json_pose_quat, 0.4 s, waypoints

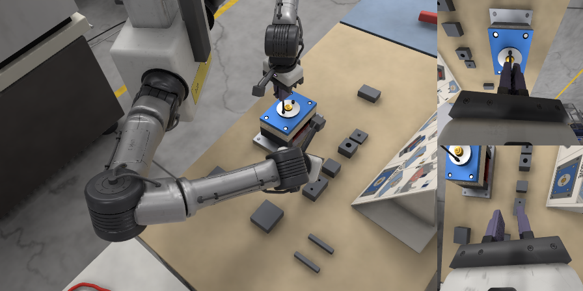R 430 -304 179, 16 63 -76, 97 -24 0, 26. L 351 -101 192, 0 0 -100, -79 62 0, 4. Base. Camera 459 -827 967, -25 55 -80, 96 22 -15
{"right": {"position": [0.430, -0.304, 0.179], "rotation": [0.212, -0.740, -0.577, -0.274], "gripper": 0.026}, "left": {"position": [0.351, -0.101, 0.192], "rotation": [0.002, 0.438, -0.899, 0.001], "gripper": 0.004}, "base": [0.000, 0.000, 0.000]}

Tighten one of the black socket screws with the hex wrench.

{"left": {"position": [0.359, -0.085, 0.212], "rotation": [0.002, 0.427, -0.904, 0.002], "gripper": 0.000}}
